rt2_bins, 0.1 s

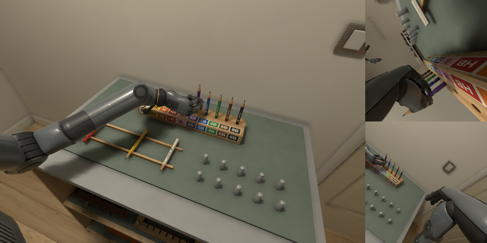R 565 -279 333, 0 1 -100, 92 38 0, 96, tips 17 -13 122, 29 106 123, 6 107 125, -18 107 121. L 698 204 114, 98 -7 -18, 9 99 12, 6, tips 17 -35 124, 25 -59 124, 6 -56 125, -14 -43 56. Base. Camera 209 -131 562, 56 46 -69, 66 -75 4

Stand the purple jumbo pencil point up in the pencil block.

0 128 128 128 128 128 128 0 128 128 128 128 128 128 128 128 128 128 128 128 128 128 126 128 128 128 255 128 128 128 128 128 128 128 128 128 128 128 128 128 128 128
